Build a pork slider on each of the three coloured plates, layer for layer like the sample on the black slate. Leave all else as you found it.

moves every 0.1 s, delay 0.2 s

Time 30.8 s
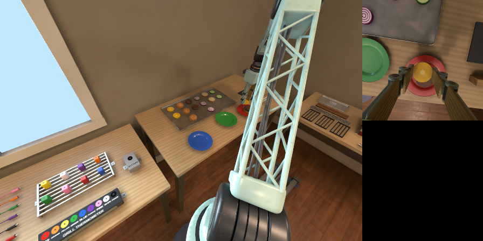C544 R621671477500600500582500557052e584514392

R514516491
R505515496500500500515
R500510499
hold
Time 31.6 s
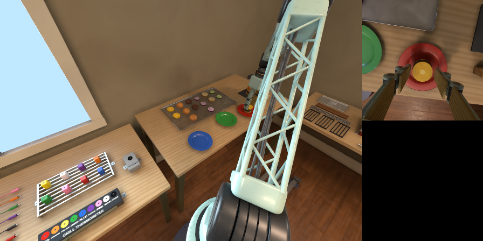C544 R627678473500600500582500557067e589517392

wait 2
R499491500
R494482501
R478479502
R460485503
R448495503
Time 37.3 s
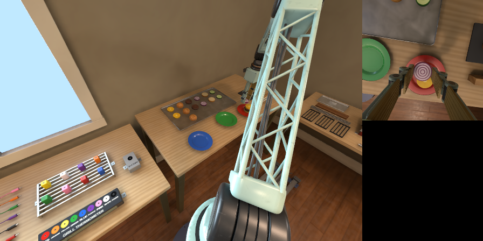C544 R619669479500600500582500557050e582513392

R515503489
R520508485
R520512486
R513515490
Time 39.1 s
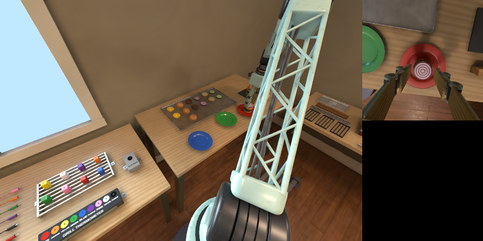C544 R626671472500600500582500557067e585510389

R443501490
R442506489
R442506489
R442504489
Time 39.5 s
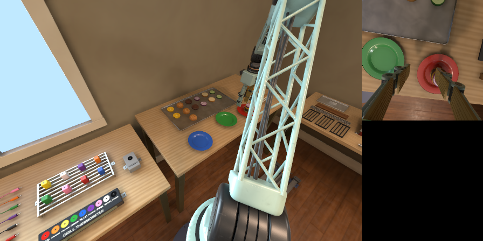C544 R604669468501600501582499557071e572502387

R442505489499500501500
R442506489
R443505489
R443505489
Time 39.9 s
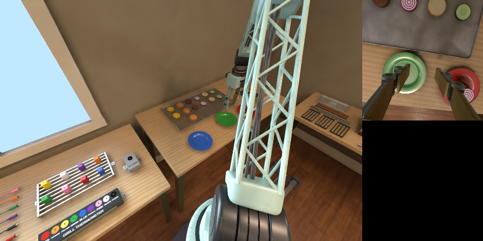C544 R580671464501600501582498557071e558498387

R442506489
R442505490
R442505490
R442505489
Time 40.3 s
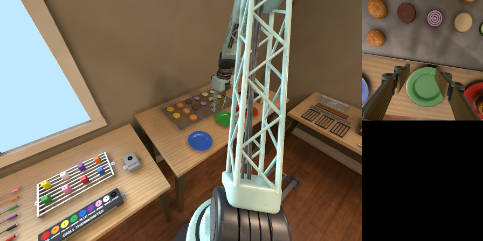C544 R556673459502600501582498557071e543495387

R443506489
R447506490
R454505492
R467505494
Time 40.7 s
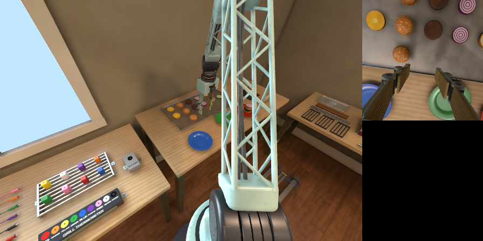C544 R532675455502600501582498557071e529494387

R479505496
R491504499
R497502500
hold
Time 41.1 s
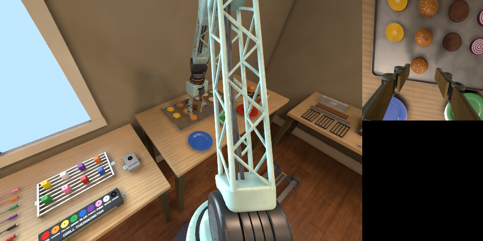C544 R519677453501600500582499557071e522495387

hold
R497509499
R495519499
R496527499
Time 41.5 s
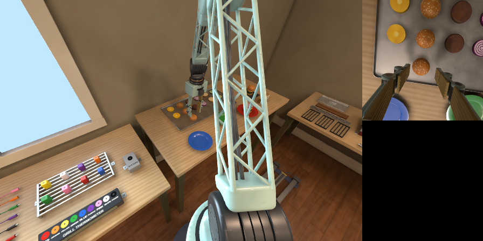C544 R519678453500600500582500557071e523495388

R499525500500500500484
R500517500
hold
R500501499
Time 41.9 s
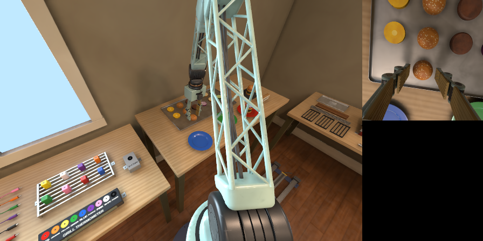C544 R518688453500600500582500557068e522502394

hold
hold
hold
hold
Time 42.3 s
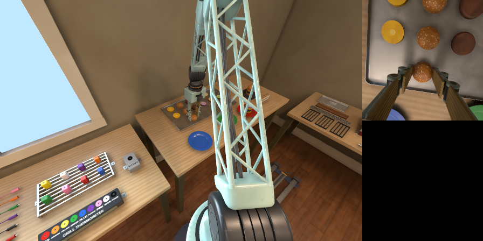C544 R518689453500600500582500557055e522502394

hold
R500490500
R503480501
R517472504
R533473509
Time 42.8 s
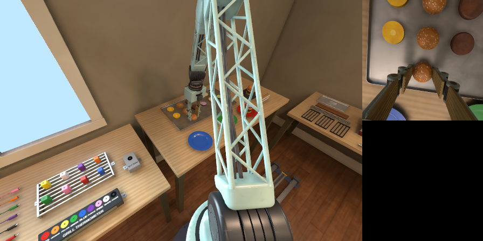C544 R518685453500600500582500557055e522499392

R546480513
R552488514
R555494515
R556494515
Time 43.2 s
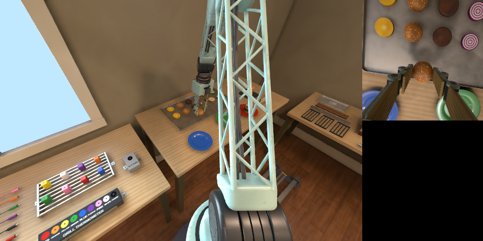C544 R535676457499600500582500557055e533495388

R556494515
R556494514
R556494515
R555494515
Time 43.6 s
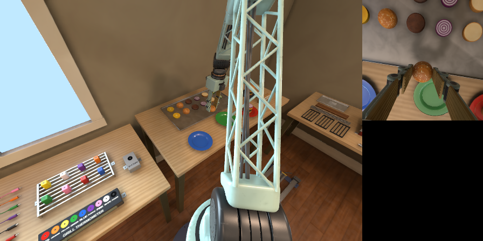C544 R558673463499600499582501557055e548498389

R555494515
R556494515
R555494514
R555495514
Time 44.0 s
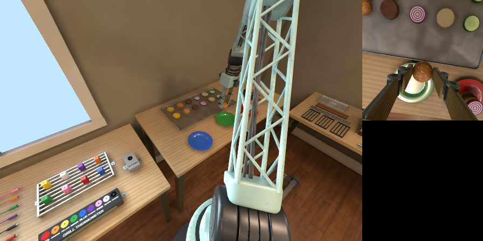C544 R581671469499600499582501557055e561502390

R555494515
R555494515
R549495513
R542496512
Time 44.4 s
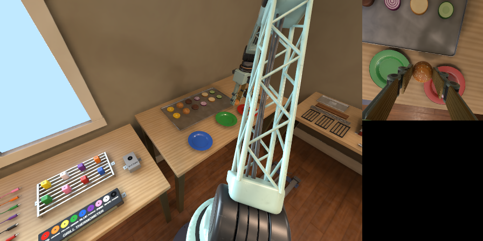C544 R604668475499600499582502557055e574508391

R531497508
R520499506
R509498503
R502499501
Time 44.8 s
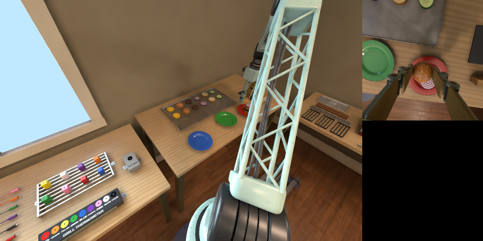C544 R618667478499600499582501557055e582512391

hold
hold
R507501495
R515503489
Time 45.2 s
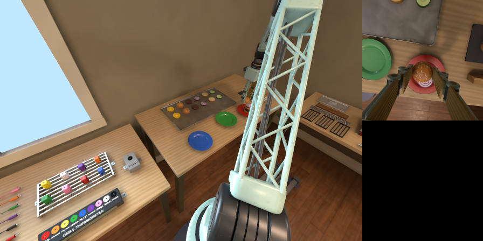C544 R619666479500600500582500557055e582512391

R521508485
R520512486
R513516491
R505515495500500500515
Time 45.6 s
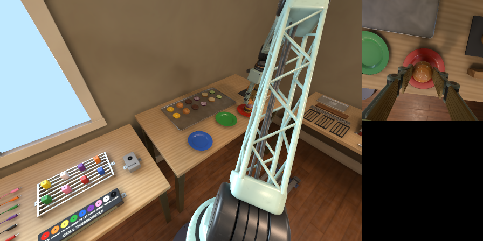C544 R626669474500600500582500557055e586512389

R501511499
hold
hold
R499500500
